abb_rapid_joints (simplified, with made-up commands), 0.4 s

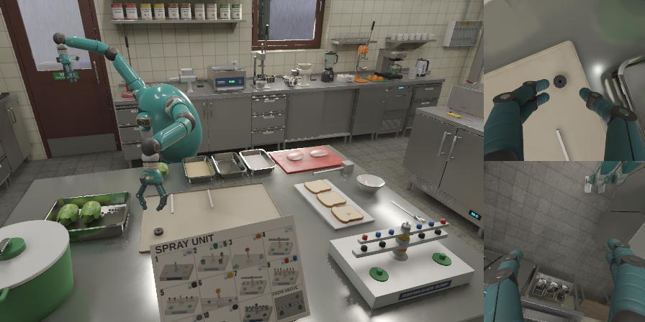R joints -3 147 14 63 -37 105 85, 386 -456 442, 0 0 -100, 0 100 0, 126, tips 0 -75 146, 12 74 147, -12 74 147. L joints 62 89 -54 48 -93 69 -76, 478 754 124, 24 29 -93, 61 -79 -9, 45, tips 0 32 145, 12 -31 147, -12 -31 146. Torso joints 470. Base. Camera 886 1742 812, -60 -67 -44, -74 67 0
T_ROB_R: MoveAbsJ [-2.9,146.7,13.8,63.3,-36.5,105.4,85.1], v10, fine, tool0;
T_ROB_R: g_MoveTo 126.1;
T_ROB_R: Set_thumb [0.0,-74.9,145.6];
T_ROB_R: Set_index [11.5,73.7,146.7];
T_ROB_R: Set_middle [-11.5,73.7,146.7];
T_ROB_L: MoveAbsJ [62.5,88.5,-54.0,48.1,-92.5,68.5,-75.6], v10, fine, tool0;
T_ROB_L: g_MoveTo 45.5;
T_ROB_L: Set_thumb [0.0,31.9,145.2];
T_ROB_L: Set_index [11.5,-30.6,146.6];
T_ROB_L: Set_middle [-11.5,-30.8,146.4];
Set_torso [470.3];
Set_base [0.0,0.0,0.0];

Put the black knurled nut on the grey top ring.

T_ROB_L: MoveAbsJ [56.5,84.0,-54.4,41.9,-92.7,56.4,-75.7], v200, fine, tool0;
T_ROB_L: g_MoveTo 45.8;
T_ROB_L: Set_thumb [0.0,31.6,145.7];
T_ROB_L: Set_index [11.5,-30.8,146.8];
T_ROB_L: Set_middle [-11.5,-30.6,146.3];
Set_base [-0.2,0.0,0.0];
